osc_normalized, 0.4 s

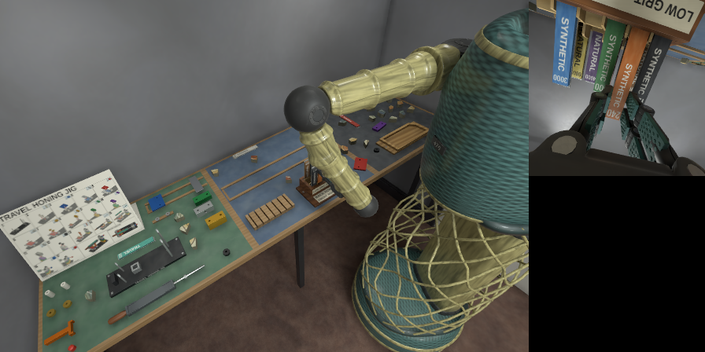R 450 -242 166, 46 -89 6, 89 46 0, 24. Base. Camera 663 551 954, 4 -71 -71, -99 6 -11

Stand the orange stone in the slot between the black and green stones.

[0.009, -0.008, -0.052, 0.014, 0.006, 0.000, 0.71, 0.000, 0.000, 0.000]
